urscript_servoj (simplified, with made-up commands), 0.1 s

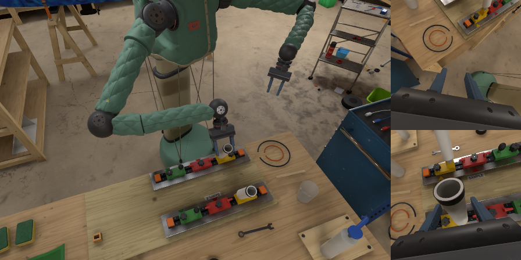R joints 44 60 -65 128 -151 89 86, 664 -313 165, 51 -23 -83, -40 -92 1, 68. L joints 67 58 -82 130 -107 59 0, 603 119 237, 16 -48 -86, -95 -32 0, 42. Torso joints 889. Base. Camera 1075 -865 1124, -48 43 -76, 67 74 -1
right: servoj([0.7644, 1.0428, -1.1271, 2.2297, -2.6409, 1.5492, 1.5043])
right: rq_move(97)
left: servoj([1.1768, 1.0070, -1.4319, 2.2661, -1.8637, 1.0250, -0.0003])
left: rq_move(157)
set_torso([0.889])
set_base([0.000, 0.000, 0.0000])

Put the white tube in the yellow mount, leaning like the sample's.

right: servoj([0.7715, 1.0469, -1.1189, 2.2555, -2.6272, 1.5738, 1.5086])
right: rq_move(4)
